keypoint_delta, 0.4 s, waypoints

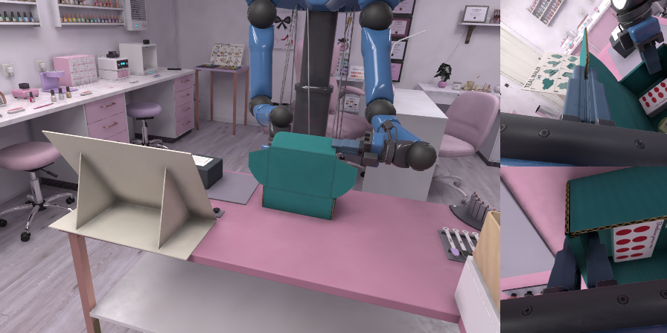R 90 499 1052, -11 94 -32, 95 0 -32, 13. L 258 319 939, -95 0 31, 16 87 46, 2. Base. Camera 546, 1 39 92, 100 -4 0

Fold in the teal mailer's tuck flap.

R500505500512501496488501504 L501524504496498487504502510 B500500500
